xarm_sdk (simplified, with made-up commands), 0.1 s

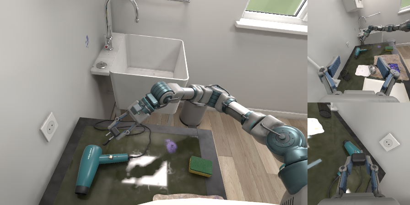R 612 -329 949, 74 41 -54, 66 -63 42, 35. L 482 281 1169, 22 -97 -14, -93 -16 -33, 96. Base. Camera 534 49 1479, -8 -71 -70, -100 3 9
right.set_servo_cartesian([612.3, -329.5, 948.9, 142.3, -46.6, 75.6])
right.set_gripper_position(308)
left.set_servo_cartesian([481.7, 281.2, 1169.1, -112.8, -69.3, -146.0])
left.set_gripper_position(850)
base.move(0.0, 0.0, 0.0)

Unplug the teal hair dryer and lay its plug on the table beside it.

right.set_servo_cartesian([588.6, -326.8, 938.8, 138.9, -41.7, 85.3])
right.set_gripper_position(0)
left.set_servo_cartesian([481.6, 281.2, 1169.2, -112.8, -69.3, -145.9])
base.move(-0.1, 0.1, 0.0)
